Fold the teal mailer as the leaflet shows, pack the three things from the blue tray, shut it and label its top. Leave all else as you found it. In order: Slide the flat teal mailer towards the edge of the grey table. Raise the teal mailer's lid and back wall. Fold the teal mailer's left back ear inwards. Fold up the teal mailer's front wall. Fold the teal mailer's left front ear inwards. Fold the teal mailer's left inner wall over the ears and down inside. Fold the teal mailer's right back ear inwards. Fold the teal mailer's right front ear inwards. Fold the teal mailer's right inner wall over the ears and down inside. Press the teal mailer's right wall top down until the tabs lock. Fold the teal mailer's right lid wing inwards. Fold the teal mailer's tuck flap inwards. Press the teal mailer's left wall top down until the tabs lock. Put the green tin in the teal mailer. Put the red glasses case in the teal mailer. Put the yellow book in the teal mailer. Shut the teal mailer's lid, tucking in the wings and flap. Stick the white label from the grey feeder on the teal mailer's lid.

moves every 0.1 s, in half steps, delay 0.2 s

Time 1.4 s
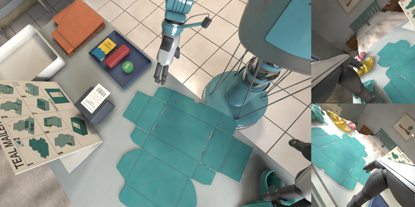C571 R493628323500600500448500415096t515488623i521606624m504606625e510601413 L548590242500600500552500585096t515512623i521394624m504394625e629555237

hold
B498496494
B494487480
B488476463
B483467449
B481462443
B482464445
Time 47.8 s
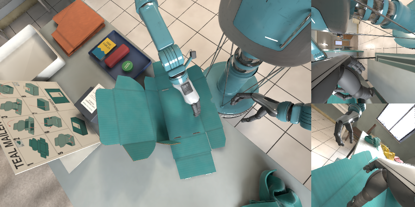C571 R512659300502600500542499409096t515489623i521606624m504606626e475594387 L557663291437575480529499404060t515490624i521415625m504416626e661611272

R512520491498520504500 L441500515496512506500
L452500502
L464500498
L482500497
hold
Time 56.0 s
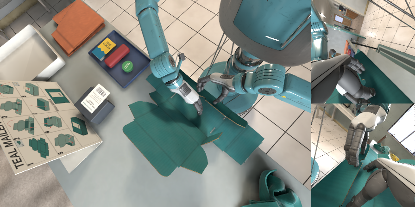C571 R511663302506600501567497426096t516486622i521606624m502611624e476596385 L529652305462587469563500422060t516490625i521415625m504415626e626628280

Rt494510502m503482503 L538500540
Rt493511503m503481504 L540514536t500501500
Rm503480504 L541528526t501501500
Rt493512503 L546534508t502501501
Rm503479503 L555534488t503500500
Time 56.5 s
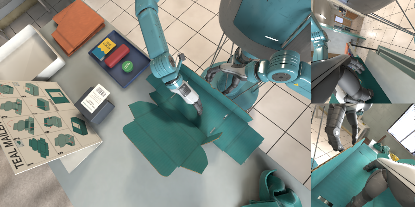C571 R511662302506600501567496426096t516486622i521606624m503610624e476596385 L539652314461587469563500422060t512491624i521415625m504415625e633630283

Rt493512502m503478503 L561528469
L564524457t502500500
Rm502480503 L562520449502498502500
L559518443502496502500
L557514436504494502500
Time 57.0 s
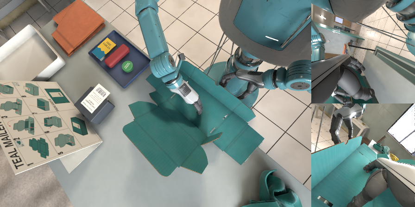C571 R511662302506600500567496426096t514488623i521606624m505605625e476596385 L555660308461587469563501422060t515491624i521415625m504415625e652623280

Rt496510502m501487502 L557514434504494502500
Rt497510502m501489502 L557514434504494502500
Rm501490503 L557514434504494502500
Rt498510502m500491503 L546512444502496502500
Rm500492503 L525508467502498502500
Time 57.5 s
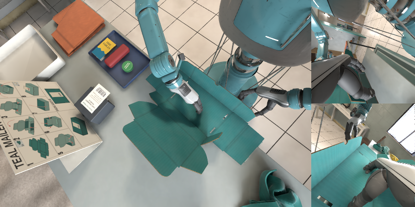C571 R511662302506600500567496426096t513489623i521606624m505601626e476596385 L570663292460586470567505426061t515491624i521415625m504415625e669602271

Rt499509502m500493502
Rt499509502m500494502
Rt500509502m500495502
Rt500508501m500496502
Rt500506501m500497502
Rt500505501m499497502 L498500498
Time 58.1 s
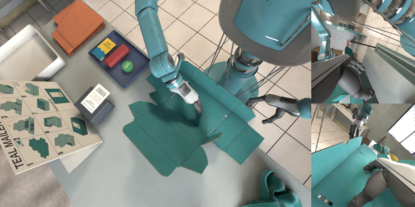C571 R511662302506600500568496426096t513490623i521606624m505602626e476596385 L575664286459586470568506427061t515491624i521415625m504415625e672592268

Rt500504500m499498502
Rt501502500m499499502
Rm499500502
Rt502503501m499501502
hold
Rm499503501
Rt503503501
Rm499504501
Rm499505501
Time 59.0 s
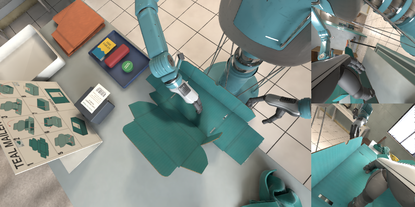C571 R511662303506600500568496427096t514490623i521606624m505602626e476596385 L575664286459586470568506427061t515491624i521415625m504415625e672592268

Rt504502500m499506501
hold
Rt505502501m498507501 L493492488
Rm498507500 L483474473
Rm498508500 L476470461504500498500
Rt505502501 L474480455510502496500
Rt506502501m498509500 L470488455514504497500
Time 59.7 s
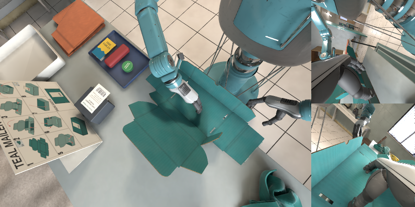C571 R511662303506600501568496427096t514491623i521606624m505603626e476596385 L573660283459586470568506427061t515491624i521415625m504415625e672591266

Rt506501500m498509500 L462490456514504499500
Rt506500500m498510500 L451490470516504497500
Rm498510499 L443488485516502495500
Rt506501500m498511499 L440490507514500491500m499500501
L441494527513500489500
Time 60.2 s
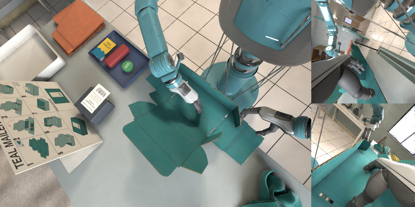C571 R511662303506600501568496427096t515491623i521606624m504604626e476596385 L564657274462591482565513425060t515491624i521415625m505416625e664591261

L450500538513500489500
Rt503502500 L464504538513500489500
Rm499501500 L481506529508498490500
Rt502502500m499498501
Rm500496502 L516502491496500504500
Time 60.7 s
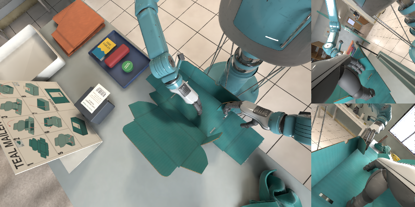C571 R511662303505600502568498427096t518490623i521606624m503614624e476595384 L552656282470595493566515427060t515491624i521416625m504416626e651602260

Rt501502501m500495502 L545502470492500510500m500500499
Rm500493502 L568504459485500513500
Rm500492503 L574504455483500515500
Rt501504501m501492503 L568508465479498515500
Rt500504501m501491503 L559512481473496515500
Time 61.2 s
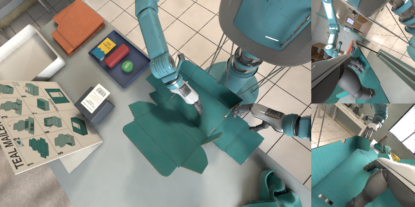C571 R511662302505600502568498427096t517488622i521606624m503612624e476596384 L562657277464592486566514426060t515491624i521416625m504416625e659596260

Rm501490503 L548512494471494513500
Rm501489503 L538510502474494511500e537476520
Rt499504501m501487503 L532508503475494511500e533494527
Rm502486503 L530510505477496511500
Rm502485503 L528510505477496511500
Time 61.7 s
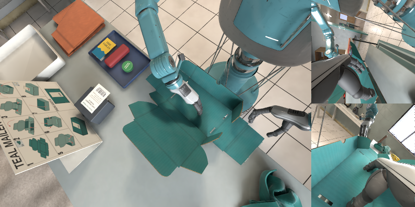C571 R511662302505600502568498426096t517488622i521606624m503612624e476596384 L575658273455582464568506427060t515491624i521415625m504416625e672584264

Rm502485503 L528512503478496509500
Rt498505501m502484503 L530524499476492507500e543536570
Rm502483503 L528540497474490507500
Rm502482503 L512552493478488501500
Rt497505501m502481503 L491554484486488495500
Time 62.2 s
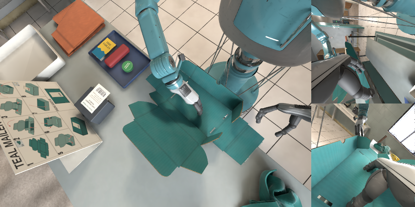C571 R511662302506600501567497426096t517488622i521606624m504611624e476596384 L583662273450568446571497430060t515491624i521415625m504416625e683588276

Rm502480503 L469538473492492494500
L461520466496494496500
Rm501482503 L473506475
Rt496506501m501483503 L488502489
hold
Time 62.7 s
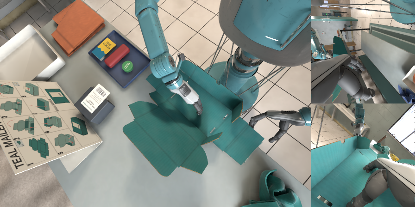C571 R511662302506600501567497426096t517488622i521606624m504606625e476596385 L579671267456563436577489437060t515491624i521415625m504416625e681602285

Rm501488503
Rm501489503
Rm501490503
Rt496505500m501491503
Rm501492503
Rt496506501m501493503 L500502500
Rt496505501m501494503
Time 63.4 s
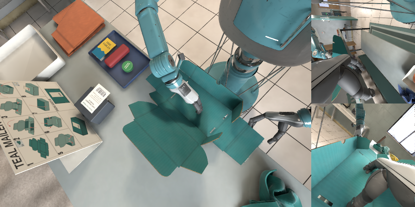C571 R511662302506600500567496426096t516489622i521606624m504602626e476596385 L578671267456563436577489437060t515491624i521415625m504416625e680603284

L498502498
Rm501496502
hold
Rt496505501m501497502
Rm501498502
Rm501499502
Rm501500501
Rm501501501
hold
Rm501502501
hold
Rm501503501
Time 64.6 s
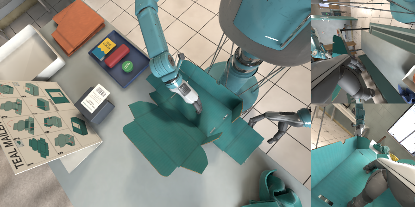C571 R511662303506600501567496426096t515490623i521606624m504603626e476596385 L578671267456563436577489437060t515491624i521415625m504416625e680603284

L498496496
Rm501504501 L498482490502500496500
L499470488504500494500
Rm502504501 L496464492506500494500
Rm501505501 L492460498508500494500
L486460501510502492500m500500501
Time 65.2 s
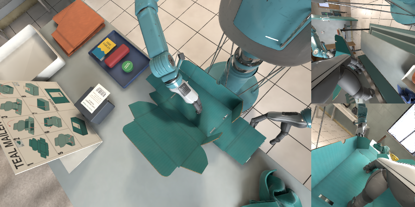C571 R511662303506600501567497426096t515491623i521606624m504604625e476596385 L578666266458565437576488436060t515491624i521415625m504416625e680599281

Rm501506501 L482464503514504491500
L480470499521504489500
Rt497503500m502507500 L478474497526504489500m498500500
L472476499530502489500
Rm502507500 L464476500532504491500
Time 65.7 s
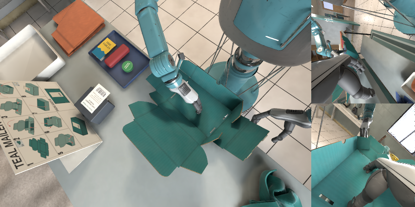C571 R511662303506600501567497426096t515491623i521606624m504604626e476596385 L575658268462576448573490433060t515491624i521415625m506416626e676589269

L456478504532508495500
L450480508532510497500m497498500
Rt498502501 L448482510530508499500
Rm503499501 L447482514526506499500m497498500
R502534510506496498500m502498502 L451480518518502495500m498498500
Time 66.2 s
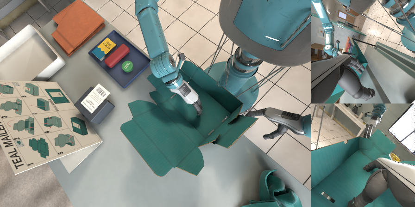C571 R511662302505600502567498426096t515492623i521606624m504611625e476595384 L567652271464589473568505427060t515491624i521415625m504417625e668589262

Rm502497502 L457480520510500490500m500498500
Rt499502500m501495502 L463482520505498488500
Rm501494502 L471488517500496492500
Rm501493502
Rm501493502 L504500490504500496500m501497499
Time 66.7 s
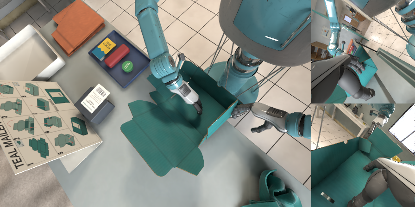C571 R511662302506600502567498426096t515491623i521606624m505611625e476596384 L556647276470594484567509427060t515491624i521415625m503416625e657598260

Rm501492502 L528502461512502495500
Rm500491502 L545504438516502495500m501497500
Rm500490502 L551506426514502497500
Rt499503501m500489502 L551508422510502498500
Rm501488502 L550510420506502500500m500501500
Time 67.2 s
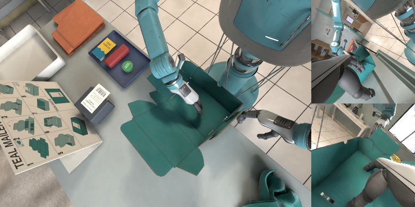C571 R511662302506600502568498426096t515491623i521606624m504611625e476596384 L562647269473596492568513427061t515491624i521415625m504414625e658595259

L550512420504500500500m500502500
Rm501487503 L550514420502500502500
L539512436
Rm501486503 L519506467
hold
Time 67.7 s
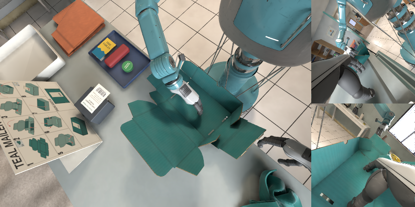C571 R511662302506600502568498426096t515490623i521606624m504610624e476596384 L576650248472596497567517427061t515491624i521415625m504415625e664589260

Rm501485503 L498502498500500498500
Rm501484503
hold
Rt500504501m501483503
hold
Rm500482503
Rt499503500
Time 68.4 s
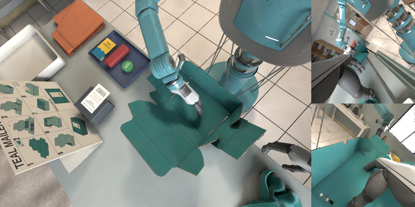C571 R511662302506600501568497427096t515489623i521606624m504609625e476596384 L577650246472596497567517427061t515491624i521415625m504415625e664589260

Rm500481503
Rt500504501
Rm501480503
Rm501480503
Rt500505501m501480502
Rm501479502
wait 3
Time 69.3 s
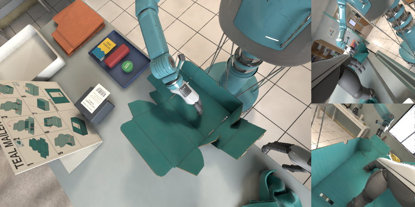C571 R511662302506600501568497427096t515489623i521606624m504606625e476596384 L577650246472596496567517427061t515491624i521415625m504415625e664589260

Rm500483503
Rm500485503
Rm500486503
Rm500487503
Rm500488503
